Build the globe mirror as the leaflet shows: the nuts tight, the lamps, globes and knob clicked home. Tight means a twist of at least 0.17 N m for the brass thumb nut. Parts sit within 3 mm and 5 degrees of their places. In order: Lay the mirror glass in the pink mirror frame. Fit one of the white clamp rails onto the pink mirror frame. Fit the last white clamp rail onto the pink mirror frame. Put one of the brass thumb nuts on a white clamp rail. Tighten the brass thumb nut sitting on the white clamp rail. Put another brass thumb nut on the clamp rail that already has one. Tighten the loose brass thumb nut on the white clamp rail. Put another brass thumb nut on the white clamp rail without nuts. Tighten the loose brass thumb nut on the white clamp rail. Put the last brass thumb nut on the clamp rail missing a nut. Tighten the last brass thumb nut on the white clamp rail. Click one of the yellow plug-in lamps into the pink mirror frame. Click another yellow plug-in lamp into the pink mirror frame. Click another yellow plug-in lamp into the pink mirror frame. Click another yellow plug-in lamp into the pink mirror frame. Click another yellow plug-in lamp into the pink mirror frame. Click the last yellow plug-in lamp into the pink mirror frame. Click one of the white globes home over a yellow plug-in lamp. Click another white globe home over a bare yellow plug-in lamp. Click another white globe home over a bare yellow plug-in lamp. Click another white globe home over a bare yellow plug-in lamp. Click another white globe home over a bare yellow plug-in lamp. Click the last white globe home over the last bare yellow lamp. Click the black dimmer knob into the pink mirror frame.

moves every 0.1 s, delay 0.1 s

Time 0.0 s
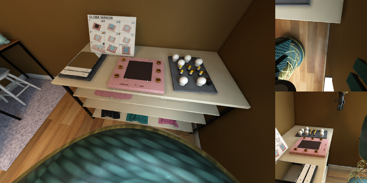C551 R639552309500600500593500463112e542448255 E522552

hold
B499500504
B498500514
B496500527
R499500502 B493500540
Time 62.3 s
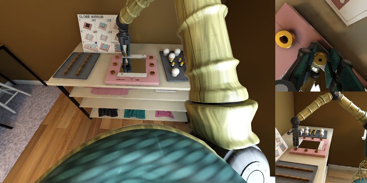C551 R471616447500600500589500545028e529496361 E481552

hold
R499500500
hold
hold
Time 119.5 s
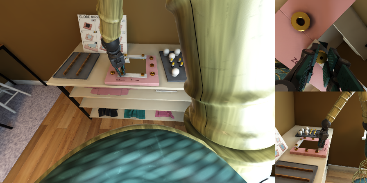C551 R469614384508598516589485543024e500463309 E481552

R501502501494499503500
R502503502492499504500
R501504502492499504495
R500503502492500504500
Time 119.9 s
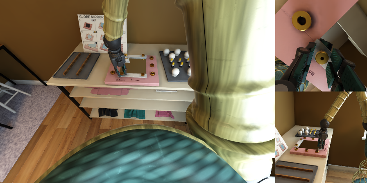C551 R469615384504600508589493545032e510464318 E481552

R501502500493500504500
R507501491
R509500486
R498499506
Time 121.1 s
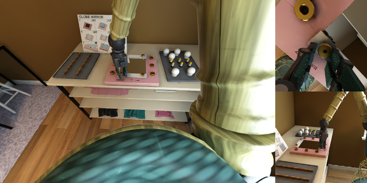C551 R472616380500600501589500546028e517463321 E481552

R484501536
R483501528
R490500505
R505499477
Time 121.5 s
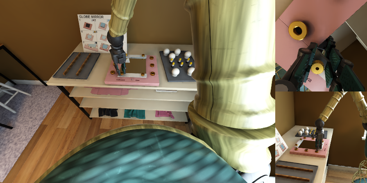C552 R467617390500600500589500546028e515468326 E481552

R516499463
R516499473
R510499495
R496500521
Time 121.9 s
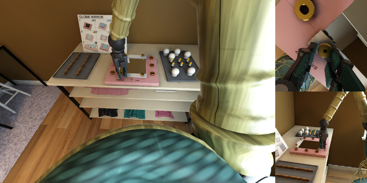C551 R471616380500600501589500546027e517463321 E481552

R484501537
R483500528
R490500505
R505499478
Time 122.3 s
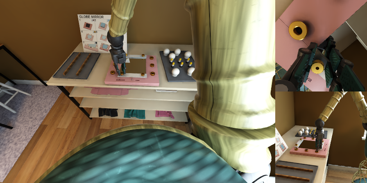C552 R467616390500600499589500546028e515467326 E481552

R516499463
R516500473
R509500495
R495500522
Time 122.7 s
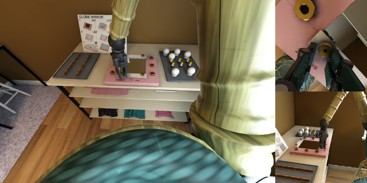C551 R471616380500600501589500546028e516463321 E481552

R484500536
R484500528
R491500505
R505500478
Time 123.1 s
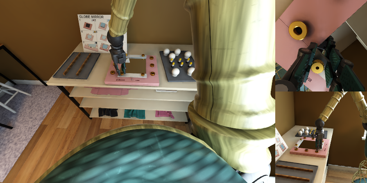C551 R467616390500600499589500546028e515467326 E481552

R516499463
R517499473
R510499495e511498500
R495500522e503509515
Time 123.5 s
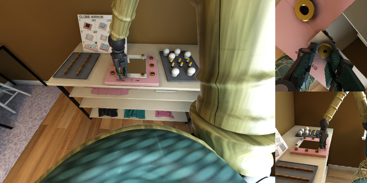C551 R472616380500600501589500546028e518463322 E481552

R483501537
R483501528
R491500505
R505499478
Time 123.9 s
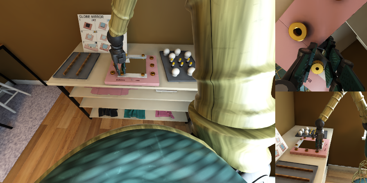C551 R467616390500600500589500546027e516467327 E481552

R516499464
R517499473
R510499495
R495500522
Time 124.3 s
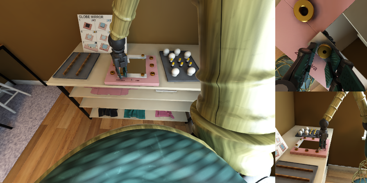C551 R471616380500600501589500546028e517463321 E481552

R484501538
R484501528
R491500505
R505499479
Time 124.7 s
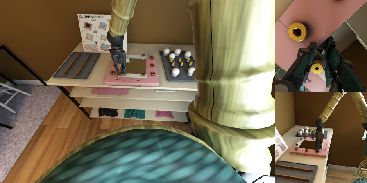C551 R467616390500600499589501546027e516467326 E481552

R516499464
R517499473
R510500495
R495501523
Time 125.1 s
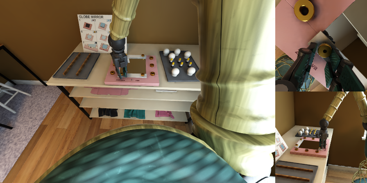C551 R472616380500600501589500546028e517463321 E481552

R483501538
R484500528
R491500505
R504499478
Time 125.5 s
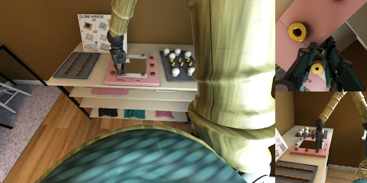C551 R467616390500600500589500546028e515467326 E481552

R515499464
R516500473
R510500495
R496500522
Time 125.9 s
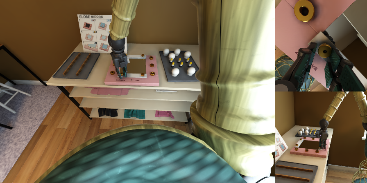C551 R471616380500600501589500546028e517463321 E481552

R484500537
R484500528
R490500506
R504499479
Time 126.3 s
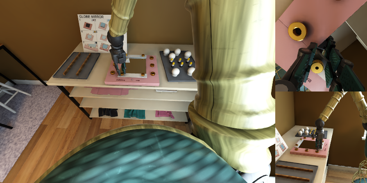C551 R467616390500600499589500546027e516467326 E481552

R515499465
R510500482
R499500508
R495501515
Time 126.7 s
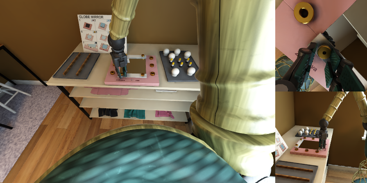C551 R470616383500600501589500546028e516465323 E481552

hold
hold
hold
hold
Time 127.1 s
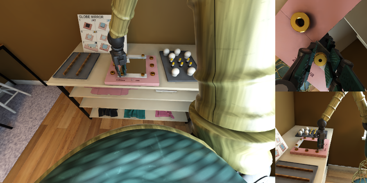C551 R469616385500600500589500546028e516465324 E481552

hold
R500500499
R500500498500500500488
hold
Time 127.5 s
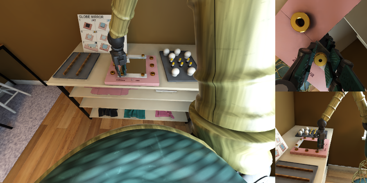C551 R469616385500600500589500546027e516465324 E481552

hold
hold
R500500500500503500500
R500500500500522500500
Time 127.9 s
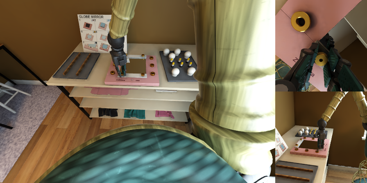C551 R469616385500600500589500546022e516465323 E481552

R500500499500543500500
R499500499500553500504
R499500500500554500505
R499500500499551500500e465504480
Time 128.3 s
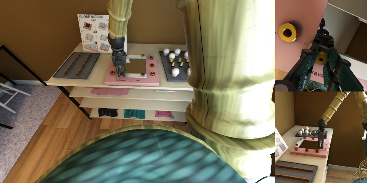C551 R470616385500600500599500485021e501465314 E481552

R499500500500549500500e480503489
R499500500500549500500e492502495
R499500501500549500500e499501499
R498500500499549500500e499500499
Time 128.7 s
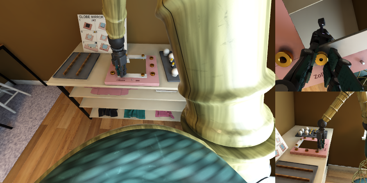C551 R470616385500600500570500429022e496466311 E481552

R499500500500547501500e501499501
R499500500500543501500e500499499
R499500500500526500500
R499500500500510500500
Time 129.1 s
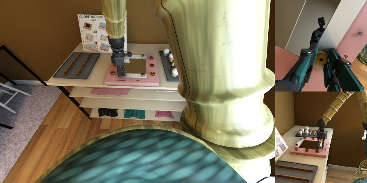C551 R469616384500600500505500400022e495466311 E481552

hold
hold
R499500500500499500513
hold
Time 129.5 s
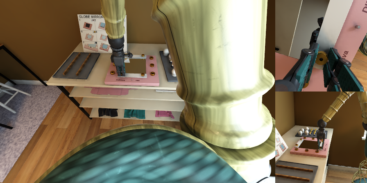C551 R469616384500600500500500400021e494467310 E481552

hold
hold
R500496500e507497502
R500485500e518491499
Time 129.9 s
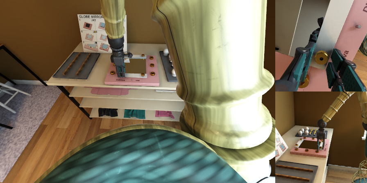C551 R469616385500600500500500400034e494467310 E481552

R503473501e522486492
R511463503e523483485
R521463506500499500494
R536477511
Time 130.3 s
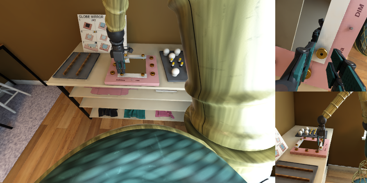C551 R471606385500600500501500400034e502461307 E481552

R548493515500499500500
R553501518500499500500
R553501517
R552500516500499499500e533498514
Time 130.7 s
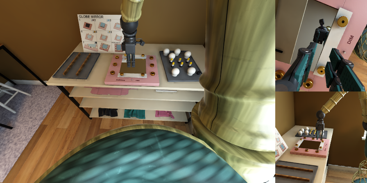C551 R493600392499600500502500400028e519457310 E481552

R552500516
R553501517500499499500
R553501517
R552500516500499499500
